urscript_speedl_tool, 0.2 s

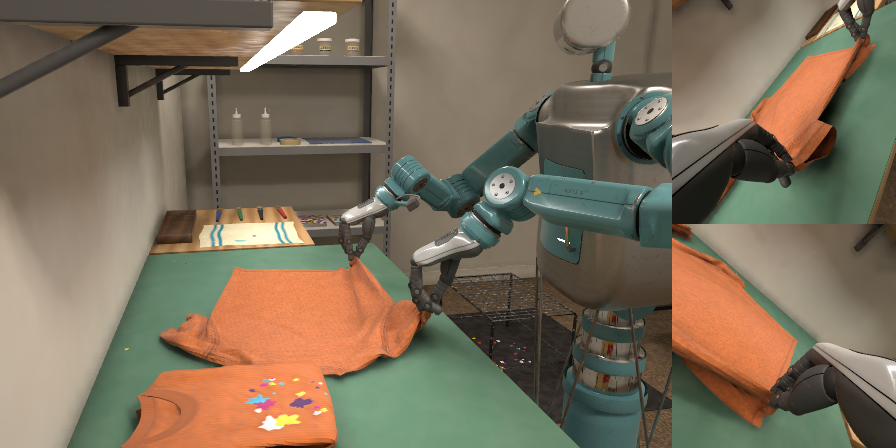R 40 365 1193, -13 99 0, -99 -13 -1, 0, tips 15 40 125, 22 51 126, 4 45 123. L 159 341 828, -2 100 1, 98 3 -19, 0, tips 16 -51 123, 20 -65 125, 5 -39 121. Base. Camera 414, 0 24 97, 100 0 0

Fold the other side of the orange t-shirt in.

speedl(in_tool([0.002, -0.045, -0.001, 0.10, 0.00, 0.00]), a=5) # right
rq_move(255) # right
set_thumb([0.000, 0.000, 0.000]) # right
set_index([0.000, 0.000, 0.000]) # right
set_middle([0.000, 0.000, 0.000]) # right
speedl(in_tool([0.015, 0.056, 0.038, -0.03, 0.01, 0.10]), a=5) # left
rq_move(255) # left
set_thumb([0.000, 0.000, 0.000]) # left
set_index([0.000, 0.000, 0.000]) # left
set_middle([0.000, 0.000, 0.000]) # left
set_base([0.000, 0.000, 0.00])
